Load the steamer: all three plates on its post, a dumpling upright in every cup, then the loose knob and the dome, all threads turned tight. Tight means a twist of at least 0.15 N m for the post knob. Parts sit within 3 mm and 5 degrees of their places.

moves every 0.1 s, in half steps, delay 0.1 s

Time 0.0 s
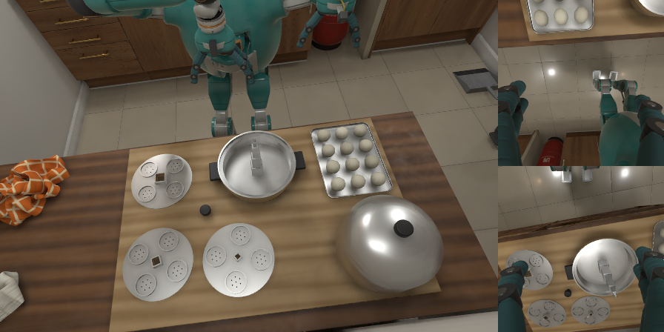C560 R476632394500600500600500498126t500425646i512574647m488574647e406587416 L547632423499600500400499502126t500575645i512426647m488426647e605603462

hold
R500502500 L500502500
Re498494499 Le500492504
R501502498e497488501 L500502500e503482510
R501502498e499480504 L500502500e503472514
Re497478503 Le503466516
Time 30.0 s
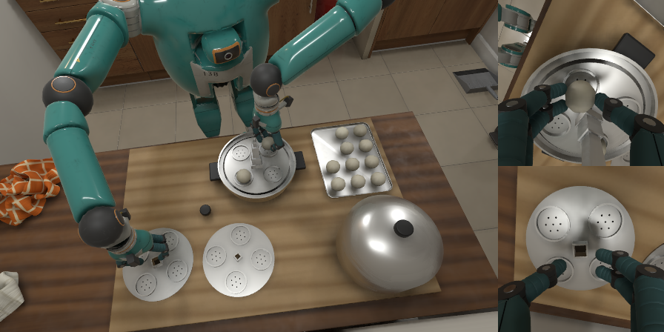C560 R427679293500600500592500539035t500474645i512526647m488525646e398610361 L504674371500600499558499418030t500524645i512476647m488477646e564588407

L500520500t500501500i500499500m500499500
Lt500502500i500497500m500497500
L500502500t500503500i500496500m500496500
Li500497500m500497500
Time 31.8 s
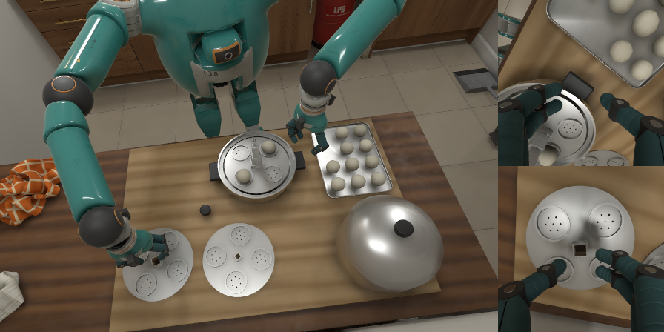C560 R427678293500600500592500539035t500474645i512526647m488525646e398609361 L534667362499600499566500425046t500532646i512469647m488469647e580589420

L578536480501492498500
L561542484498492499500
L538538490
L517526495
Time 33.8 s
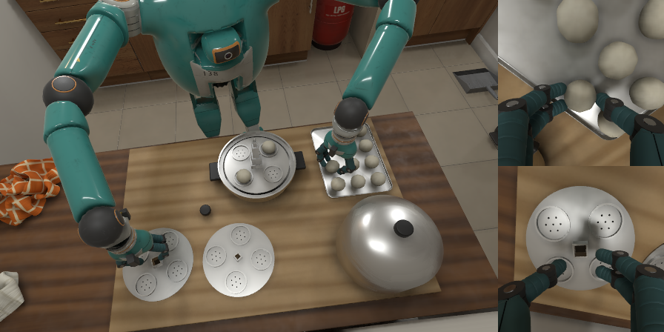C560 R427679293500600500592500539035t500474645i512526647m488525646e398609361 L551689358500600500571500429032t500525646i512475647m488476647e582601419

L500498500m500503499
L500488500i500504499
L499472502
L491450507500502500500e502468511
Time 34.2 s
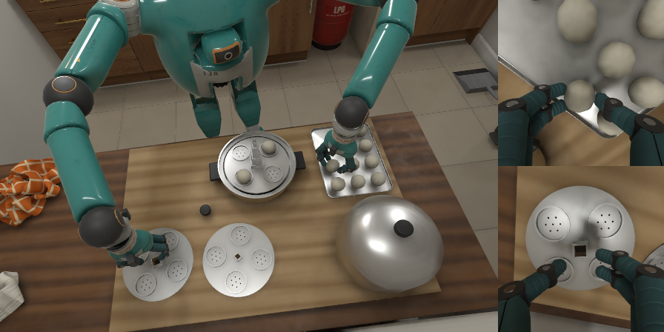C560 R427679293500600500592500539035t500474645i512526647m488525646e398610361 L551687358500600500571500430031t500524645i512475647m488476647e582600419

L479434516500508500500e503458516
L458432532500516500500e502456518
L440436546500522500500
L431440553500524500500
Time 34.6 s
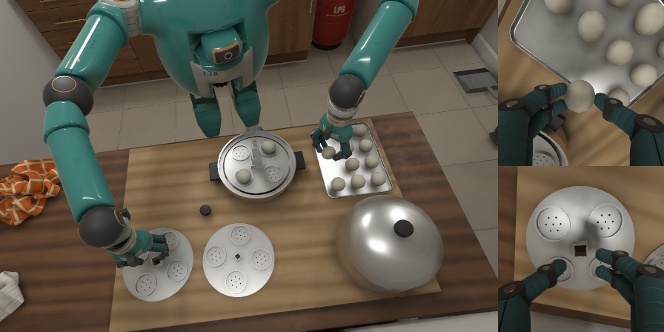C560 R427678293500600500592500539035t500474645i512526647m488525646e398609361 L544674363500600499565499424030t500524645i512476647m488476647e583592422

L430448555502526501500
L428450557502528501500
L426448556500528500500
L424452555502526501500
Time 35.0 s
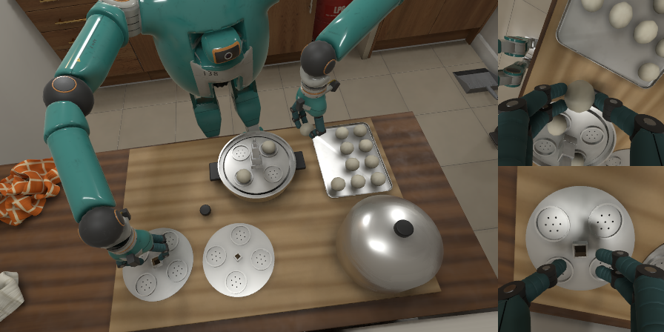C560 R427679293500600500592500539035t500474645i512526647m488525646e398610361 L529662376500600499548499412030t500524645i512476647m488476647e582585425

L419456551502526501500
L413468540502528501500e461470473
L407482527501528503500e447476459
L404504501499530502500
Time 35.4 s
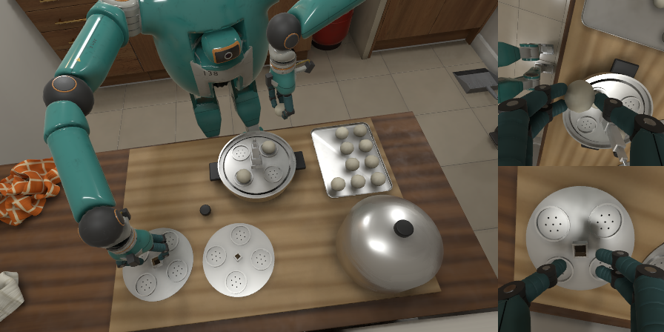C560 R427678293500600500592500539035t500474645i512526647m488525646e398609361 L508654387500600499527499404030t500524645i512476647m488477646e573577419

L409524475500530500500
L420538451500528500500
L433546439499528502500
L444546437499526502500
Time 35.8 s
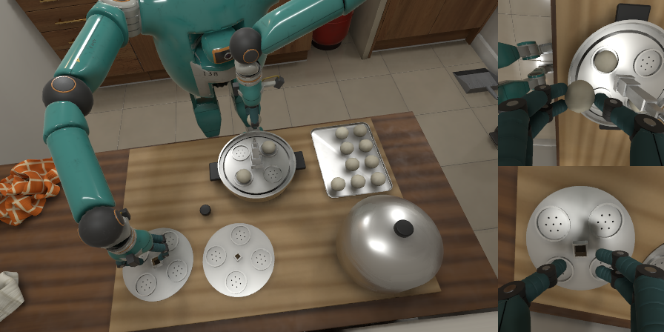C560 R427679293500600500592500539035t500474645i512526647m488525646e398609361 L491661378500600499505499400030t500524645i512476647m488477646e558583405

L453540442500522500500
L468530458500514500500
L479518475497510501500
L492508488
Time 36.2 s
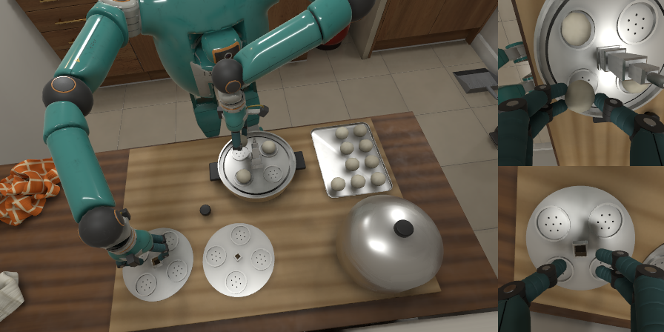C560 R427679293500600500592500539035t500474645i512526647m488525646e398609361 L483668369500600500492500400030t500524645i512476647m488477646e548589399

hold
hold
hold
L501510503
L501524503
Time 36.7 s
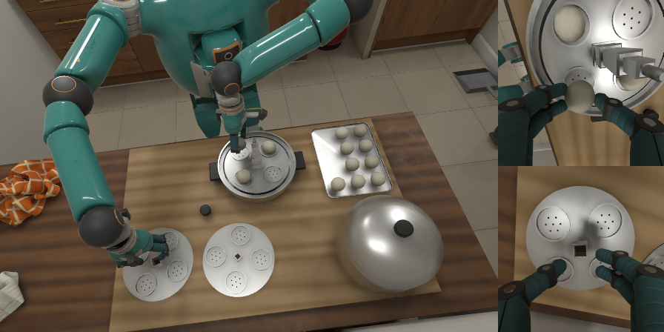C560 R427678293500600500592500539035t500474645i512526647m488525646e398609361 L482668369500600499492499400030t500524645i512476647m488477646e548590399

L501536503502500501500
L499540502t500498500i500502500
L499534502t500499500i500501500m500501500e493512495
L500518500t500501500i500499500m500499500
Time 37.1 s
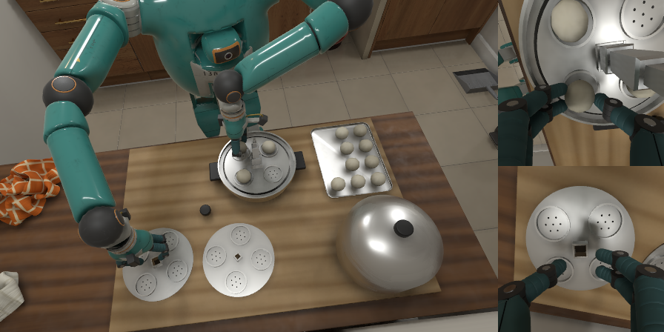C560 R427679293500600500592500539035t500474645i512526647m488525646e398610361 L483675369499600500492500400030t500524645i512476647m488477646e548594398

L500506500t500502500i500498500m500497500
Lt500503500i500497500m500496500
Lm500497500
Lt500502500
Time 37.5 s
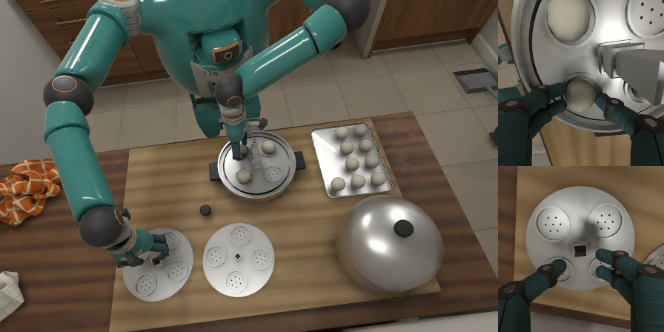C560 R427679293500600500592500539035t500474645i512526647m488525646e398609361 L482677369499600500492500400035t500526645i512474647m488474647e548594397

L500498500t500504500i500497500m500497500
L500488500t500505500i500496500m500496500
L500472500
L501446498
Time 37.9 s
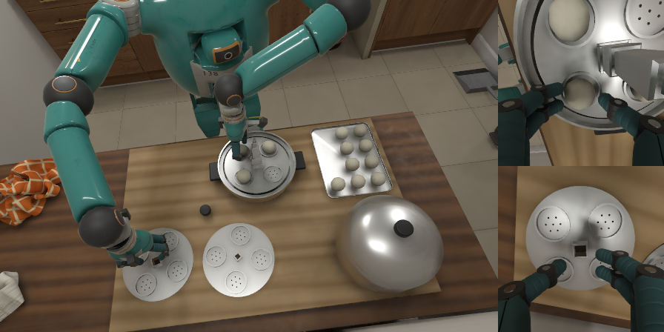C560 R427679293500600500592500539035t500474645i512526647m488525646e398609361 L483674369499600500492500400044t500531646i512470647m488470647e548593398

L503422497500502500500
L512410492501504498500
L527410480501504498500
L549428465500504500500
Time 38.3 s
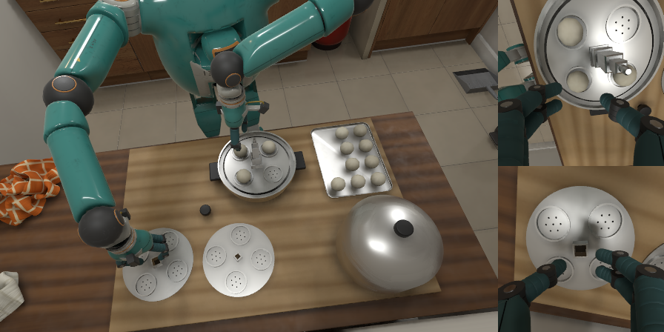C560 R427678293500600500592500539035t500474645i512526647m488525646e398609361 L485656367500600500490500401045t500532645i512469647m488469647e550584402

L569448451500504500500
L579470442500506500500
L583482437500506500500
L587488438501504498500
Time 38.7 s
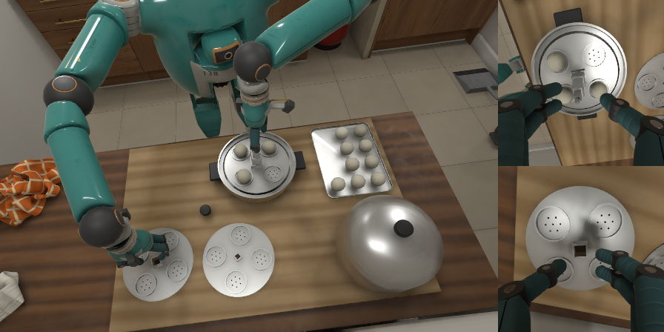C560 R427679293500600500592500539035t500474645i512526647m488525646e398610361 L501648355499600500486500401046t500532645i512469647m488469647e557584405

L588490441499504497500
L589492443498506499500
L591494450
L593506462501504498500
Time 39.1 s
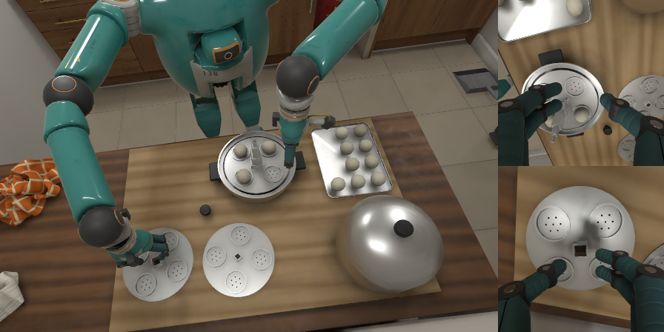C560 R427678293500600500592500539035t500474645i512526647m488525646e398609361 L518646343499600499483499402046t500532645i512469647m488469647e560586405

L593522475499506497500
L587544490498506499500
L577564505500506500500e540526519
L567580516500506500500
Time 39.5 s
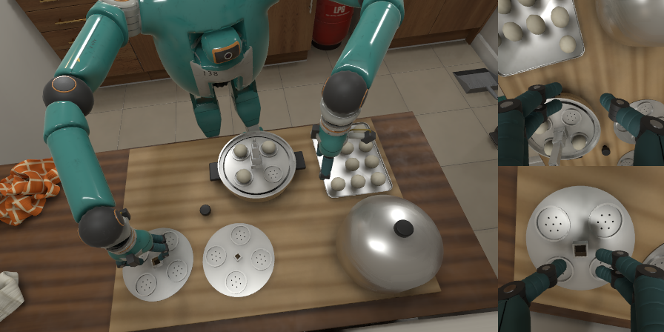C560 R427679293500600500592500539035t500474645i512526647m488525646e398609361 L537653339500600499479499402046t500532645i512469647m488469647e566591407

L557584519498504499500
L549580518498504499500
L539576516
L526558512500502500500
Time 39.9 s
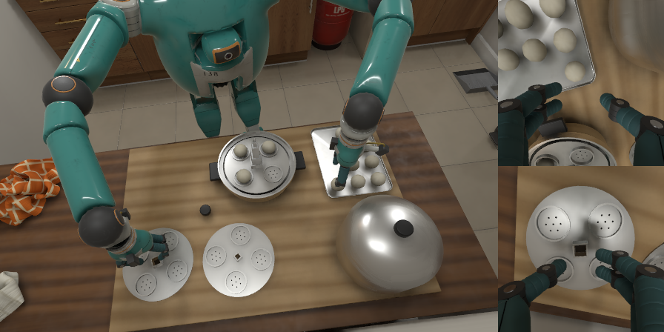C560 R427678293500600500592500539035t500474645i512526647m488525646e398609361 L550671342500600499475499403046t500532645i512469647m488469647e574598412

L513536505
L504516501
hold
hold
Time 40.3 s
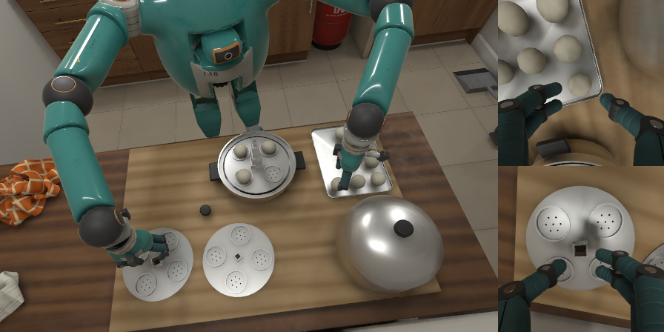C560 R427678293500600500592500539035t500474645i512526647m488525646e398609361 L552677343500600499475499403046t500532645i512469647m488469647e577603413

hold
L500512500
L498526499
L499540502503500499500
L499548502t500496500i500505500m500504500
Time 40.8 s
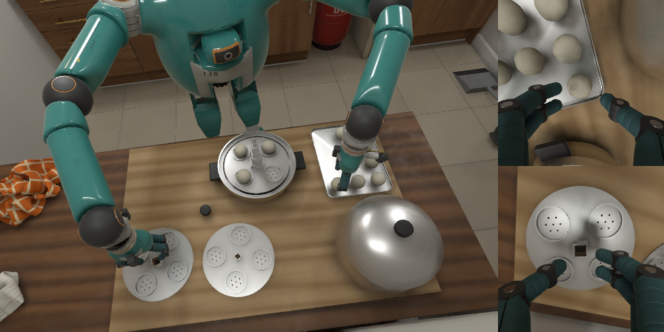C560 R427679293500600500592500539035t500474645i512526647m488525646e398610361 L552680343500600499475499403046t500532645i512469647m488469647e577604412

L500540500t500495500m500505500
L500526500t500495500i500506500m500505500
Lt500495500i500506500m500505500
Lt500495500i500506500m500505500
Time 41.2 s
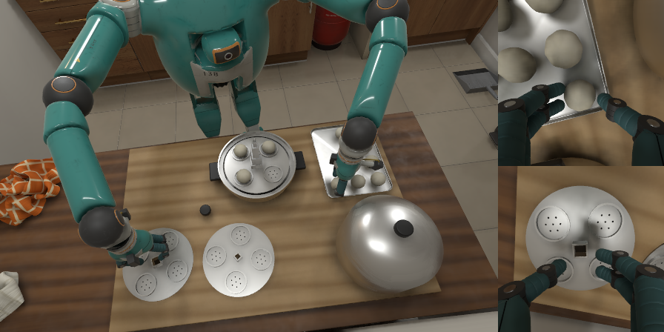C560 R427678293500600500592500539035t500474645i512526647m488525646e398609361 L552689343500600500475500403036t500527645i512474647m488474647e576609411

Lt500495500i500506500m500505500
L500500500t500501500i500500499m500505500
Lt500497499i500503499m500502499
Lt500495498i500504498
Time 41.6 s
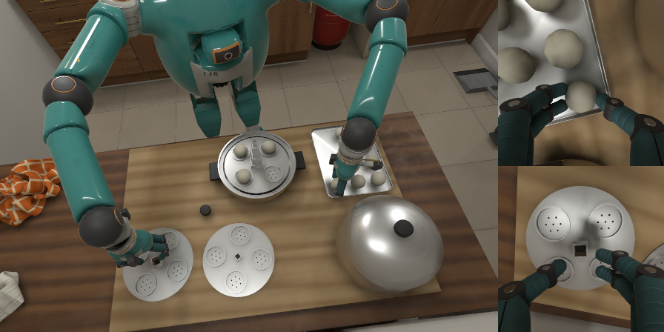C560 R427678293500600500592500539035t500474645i512526647m488525646e398609361 L552689343500600500475500403032t500526646i512476647m488477647e576609411

L500498500
L500488500
L498474499i500503500m500502500
L489456500
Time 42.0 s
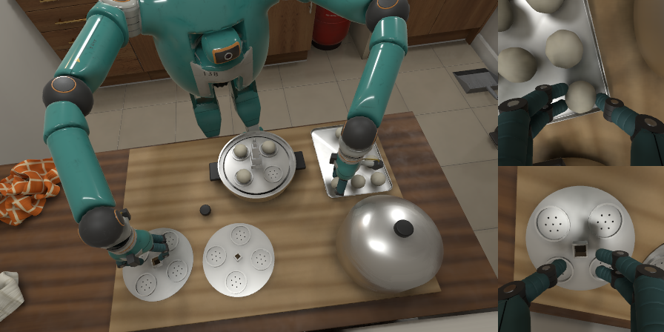C560 R427679293500600500592500539035t500474645i512526647m488525646e398610361 L552687343500600500475500403031t500525645i512477646m488477646e576608411

L473442503
L447440506e489460496
L422448509e480462490
L409460511500500500500e474472484
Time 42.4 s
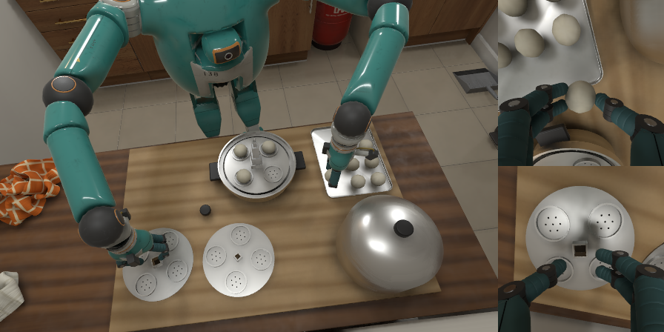C560 R427679293500600500592500539035t500474645i512526647m488525646e398609361 L544675344500600499475500403030t500524645i512477647m488477647e575602411

L402468511e467478479
L400478512e462484475
L398480509499500502500e457484473
L407490510
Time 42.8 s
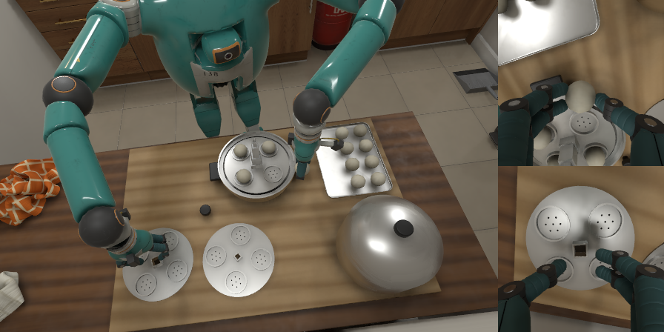C560 R427678293500600500592500539035t500474645i512526647m488525646e398609361 L522669348500600499475499403030t500524645i512477647m488477647e568596407

L416494509
L440498508
L464498504
L484500503
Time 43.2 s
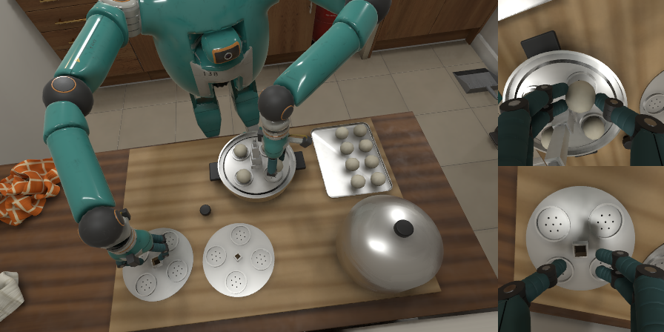C560 R427679293500600500592500539035t500474645i512526647m488525646e398610361 L506668350500600499475499403030t500524645i512477647m488477647e558595402

hold
hold
hold
L501512498t500498500i500504499m500503499
L501524498
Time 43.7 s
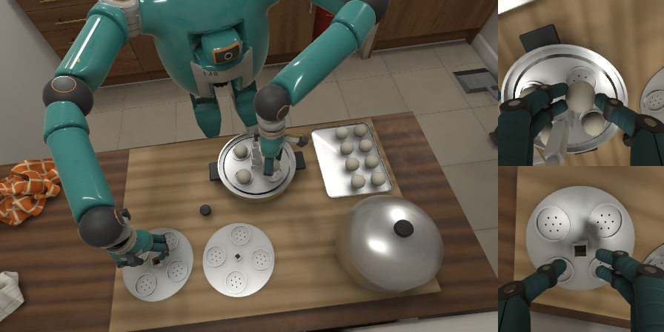C560 R427679293500600500592500539035t500474645i512526647m488525646e398609361 L505668350500600499475499403030t500524645i512477647m488477647e558595401

L502536501
L502540501i500502499m500501499
L500532500t500499500i500501500m500501500
L500518500t500501500i500499500m500499500
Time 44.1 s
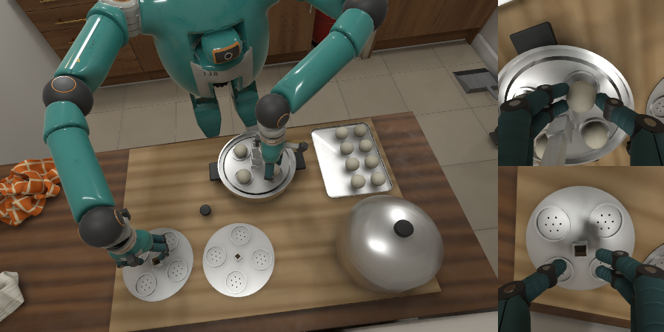C560 R427679293500600500592500539035t500474645i512526647m488525646e398610361 L506676350500600500475499403030t500525646i512478647m488478646e558600400

L500508500t500502499i500497500m500497500
Lt500503499i500496500m500496500
Lt500502500
Li500497500
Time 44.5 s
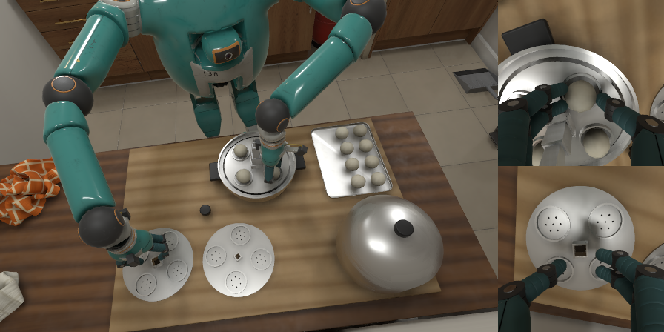C560 R427678293500600500592500539035t500474645i512526647m488525646e398609361 L506677350500600499475499403034t500527645i512475647m488476646e558600400

R500502500 L500498500t500504501i500495500m500495501
R500514500 L500488500t500504500m500495500
R500528500500502500500 L502474501
R498544499 L507460505
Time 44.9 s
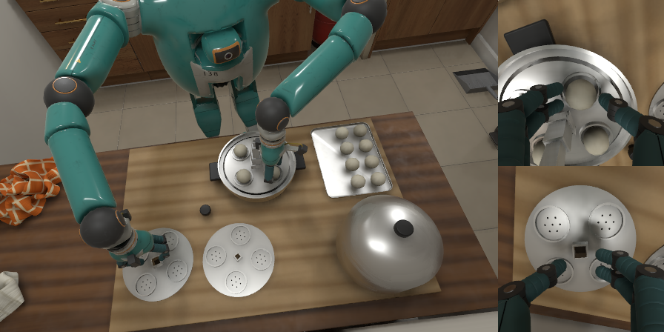C560 R427680293500600500592500539035t500474645i512526647m488525646e398610361 L506675350500600499475499403043t500531646i512470647m488471647e558600400

R498552499 L515452510500502500500m500499500
R500542500 L539460527500504500500
R502524501498500499500t500503500i500495499m500496500 L564476545500506500500
R502510501t500504500i500494499 L581488558500508500500
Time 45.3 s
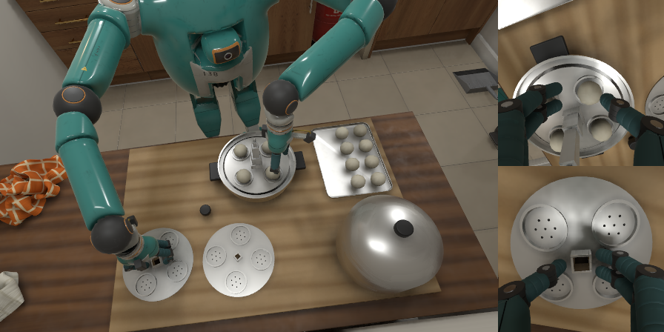C560 R427690293500600500592500539035t500474645i512526647m488525646e400616361 L512667354500600499473499404045t500532645i512469647m488469646e563595404

Rt500504500m500496500 L588496562502508501500e577486569
Rt500504500i500495500m500496500 L588502562502508501500e571488573
Rt500504500i500496500m500496500 L588502562502508501500e567492578
Rt500504500i500496500m500496500 L588506562500508500500
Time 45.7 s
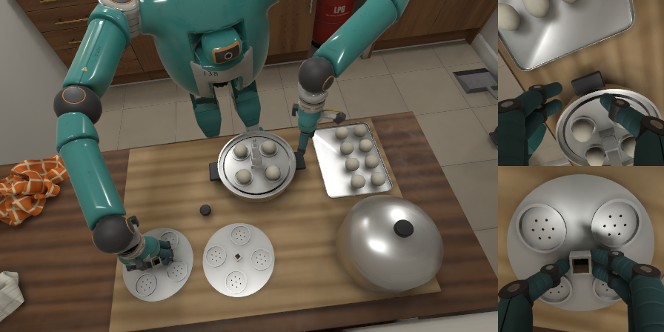C560 R427690293500600500592500539025t500478645i512520646m488520646e399616361 L531666367499600499467499406045t500532645i512469647m488469646e580591419

Rt500499500i500501500m500496500 L586510562501508498500
Rt500502499i500498499m500499499 L584518561503508499500
Rt500509497i500493498m500495498 L583526558502506501500
Rt500516494i500489496m500491496 L577534552500506500500
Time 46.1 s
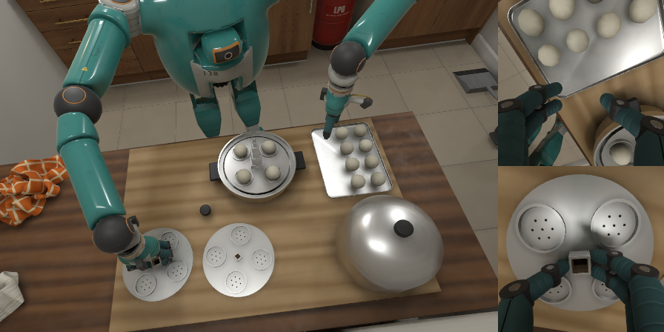C560 R427691293500600500592500539023t500479645i512519646m488519646e399616361 L550669380499600499462499408045t500532645i512469647m488469646e592592436

Rt500516494i500488496m500489496 L564538545501506498500
L540536530501504498500
L520528514500502500500
L507516505
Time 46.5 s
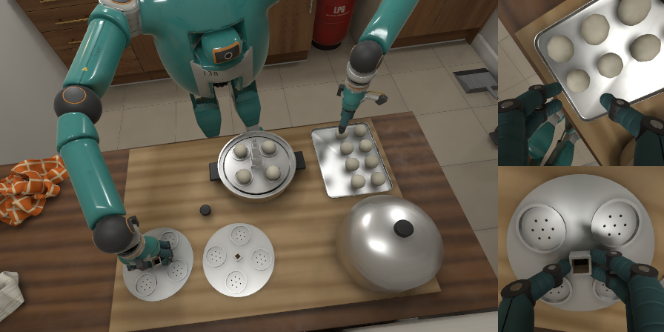C560 R427691293500600500592500539020t500481645i512518646m488518646e399617361 L562677388500600499458499409045t500532645i512469647m488469646e598595449

hold
hold
hold
R500486500
R501470503e494476498
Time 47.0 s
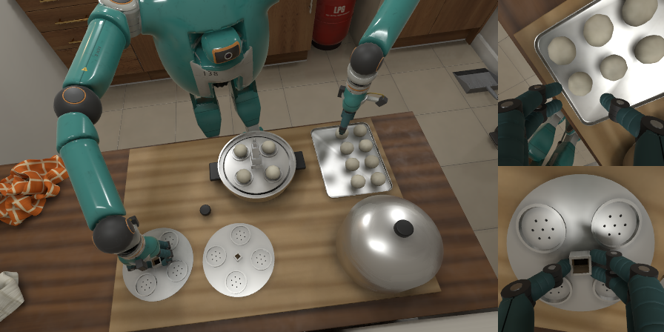C560 R427691293500600500592500539020t500481645i512518646m488518646e399617361 L562678388500600499458499409045t500532645i512469647m488469646e599595450

R507446509e487458501 Le497492497
R518428520500502500500e480448503
R534420534500506500500e476442506
R546428549502508501500e480446508
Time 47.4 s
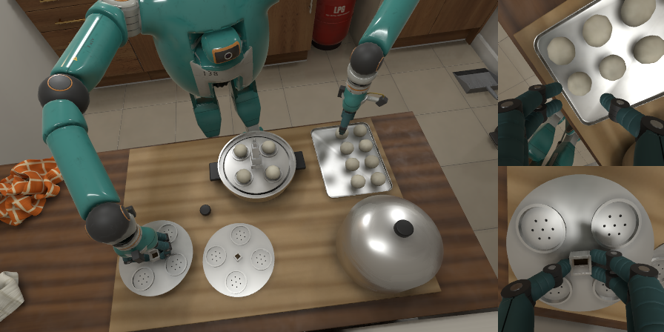C560 R431676297500600500593500537020t500481645i512518646m488518646e395606362 L562678388500600499458499409045t500532645i512469647m488469646e598594449

R556428555500508500500e486448510
R559434558500508500500e492452510
R559436560500508500500e499456508
R558438562503508499500e504460508
